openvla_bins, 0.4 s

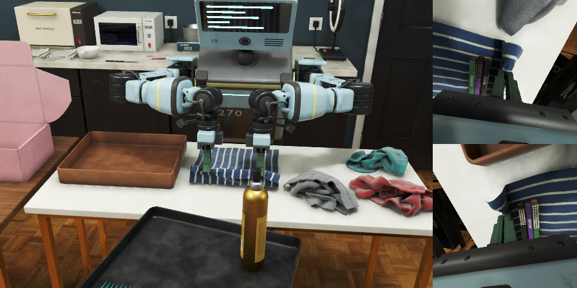R -28 72 1283, -2 96 26, 10 -26 96, 2. L 130 81 1266, -1 96 27, -9 27 -96, 6. Base. Camera 1477, 1 -90 -43

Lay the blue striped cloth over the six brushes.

130 112 146 93 127 130 7 128 113 145 92 127 133 10 128 128 128
